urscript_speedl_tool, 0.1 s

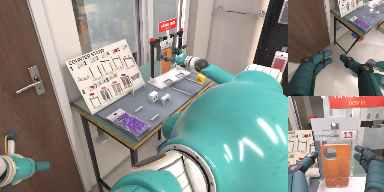R 120 501 1190, -68 0 73, 73 -2 68, 91, tips 0 -54 146, 12 54 147, -12 53 147. L -304 468 378, -5 74 67, 100 0 8, 18, tips 0 18 145, 12 -17 147, -12 -16 147. Base. Camera 713, -2 55 83, 100 3 0

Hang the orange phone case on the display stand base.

speedl(in_tool([0.002, -0.002, 0.027, 0.00, 0.00, 0.00]), a=5) # right
rq_move(101) # right
set_thumb([0.000, 0.000, 0.000]) # right
set_index([0.000, 0.000, 0.000]) # right
set_middle([0.000, 0.000, 0.000]) # right
speedl(in_tool([0.000, 0.000, 0.000, 0.00, 0.00, 0.00]), a=5) # left
rq_move(220) # left
set_thumb([0.000, 0.000, 0.000]) # left
set_index([0.000, 0.000, 0.000]) # left
set_middle([0.000, 0.000, 0.000]) # left
set_base([0.000, 0.000, 0.00])
